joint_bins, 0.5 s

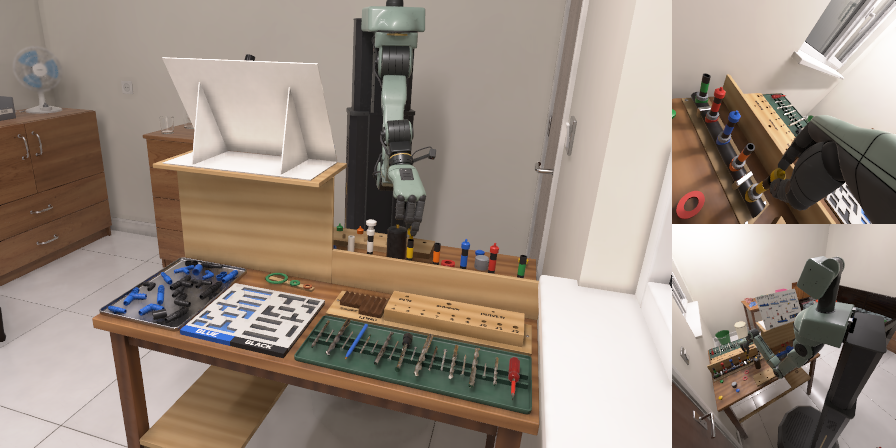R joints 11 24 107 6 -94 -7, 681 -78 153, 2 1 -100, 100 -3 2, 7, tips 20 38 149, 22 73 150, 8 54 76, -13 52 67. Torso joints 610. Base. Camera 1927 -451 642, -93 13 -35, 13 99 2

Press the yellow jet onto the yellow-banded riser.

127 124 124 126 136 127 0 128 128 128 128 128 128 128 128 128 128 128 128 128 128 128 128
